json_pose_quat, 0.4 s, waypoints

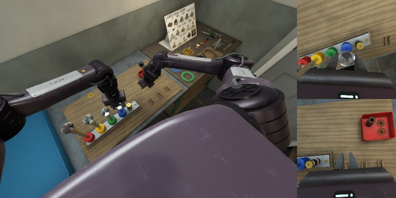R 507 -267 141, 37 5 -93, 14 -99 0, 16. L 452 -55 157, 0 0 -100, -29 -96 0, 49. Camera 112 -40 751, 41 -27 -87, -55 -83 0
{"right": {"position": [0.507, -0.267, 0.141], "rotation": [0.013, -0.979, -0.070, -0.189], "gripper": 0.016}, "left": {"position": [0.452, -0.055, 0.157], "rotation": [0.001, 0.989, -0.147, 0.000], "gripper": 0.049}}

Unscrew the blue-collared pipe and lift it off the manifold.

{"right": {"position": [0.507, -0.267, 0.142]}, "left": {"position": [0.452, -0.054, 0.156], "rotation": [0.000, 0.991, -0.134, -0.001], "gripper": 0.062}}
